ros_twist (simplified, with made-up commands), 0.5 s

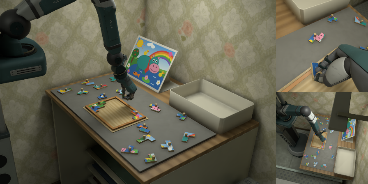R 540 8 93, 4 54 -84, 46 -75 -47, 4, tips 15 36 124, 21 54 126, 4 55 125. Camera -152 -1271 850, 46 77 -45, 86 -50 2

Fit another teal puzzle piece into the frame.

twist: {linear: {x: -0.139, y: -0.116, z: -0.029}, angular: {x: 0.21, y: 0.74, z: -1.38}}
gripper: {position: 0.000}
thumb: {thumb_x: 0.000, thumb_y: 0.000, thumb_z: 0.000}
index: {index_x: 0.000, index_y: 0.000, index_z: 0.000}
middle: {middle_x: 0.000, middle_y: 0.000, middle_z: 0.000}
